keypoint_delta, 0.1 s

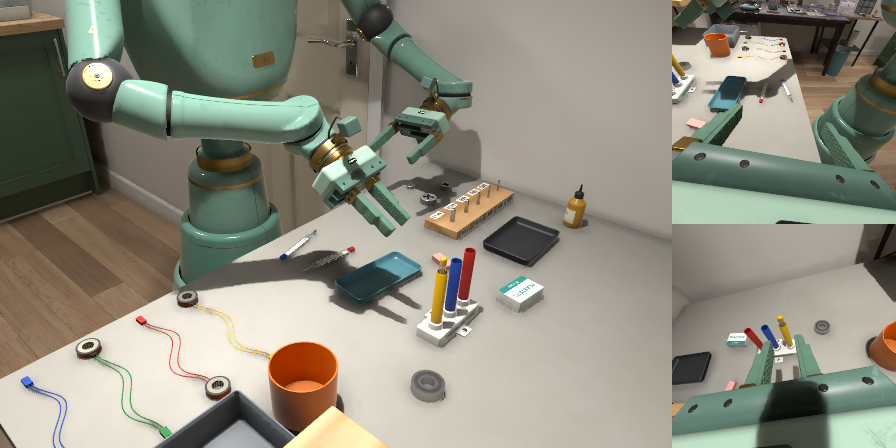R 88 392 691, 68 53 -51, -62 3 -79, 30. L 123 428 1054, -69 42 -59, -60 13 79, 110. Camera 571, 0 50 87, 100 -1 0

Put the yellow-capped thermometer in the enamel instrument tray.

R527505500490507489485506493 L499500500501500500501500500
